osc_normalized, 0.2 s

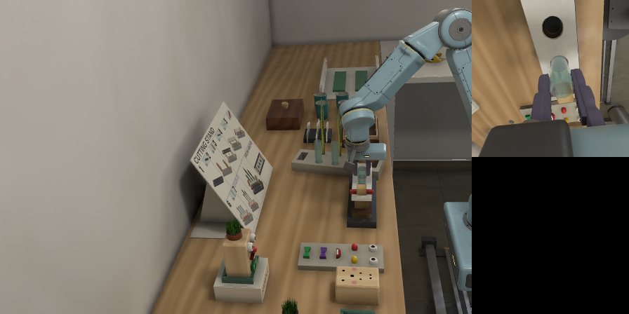R 441 -10 147, 0 -15 -99, -100 3 0, 23. Camera 439 1421 959, 22 -86 -46, -98 -19 -11

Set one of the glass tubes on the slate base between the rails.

[0.001, -0.001, -0.093, 0.000, 0.000, 0.000, 0.62]
